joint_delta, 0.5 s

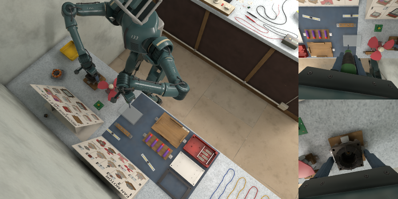R joints 111 20 -126 104 -75 59 63, 425 -77 80, 0 0 -100, 18 -98 0, 93. L joints 125 66 -98 106 111 -110 39, 388 331 320, 0 1 -100, -5 -100 -1, 29. Torso joints 367. Base. Camera 599 780 1422, -25 -31 -92, -77 64 0

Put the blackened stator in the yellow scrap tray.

R505502502502503504499475 L500500500500500500500472 B500500500
